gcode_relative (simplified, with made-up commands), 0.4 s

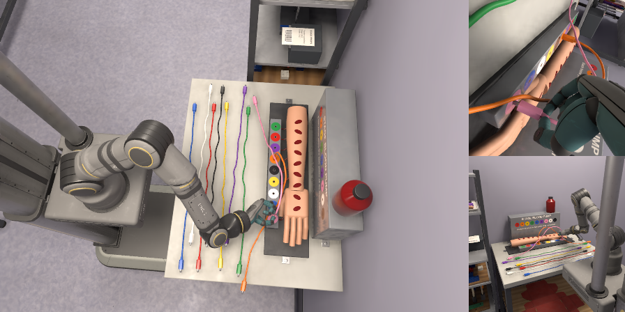R 588 -38 895, 87 -15 -46, 17 98 0, 0, tips 13 32 90, 16 46 92, 5 37 53. Base. Camera 483 -229 1901, -4 35 -94, 100 8 -1

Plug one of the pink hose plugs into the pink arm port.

G91 G1 X-1.8 Y-2.5 Z-10.4
M100 (thumb) -0.1 0.1 -1.0
M100 (index) 0.5 -1.0 -1.1
